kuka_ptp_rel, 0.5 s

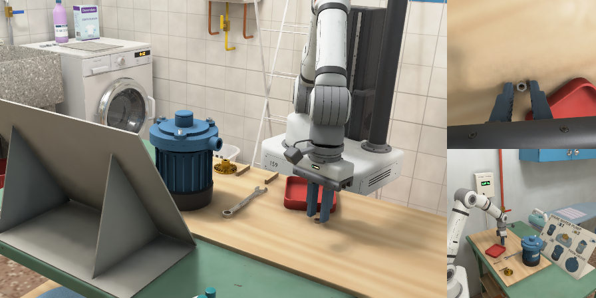R joints -37 29 104 0 47 -140, 475 317 34, 0 0 -100, -5 -100 0, 21. Torso joints 422. Base. Camera 1234 792 493, -67 -66 -35, -71 71 3

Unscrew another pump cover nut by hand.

PTP_REL {A1 3.07, A2 -5.23, A3 -0.98, A4 -0.06, A5 6.27, A6 49.60}
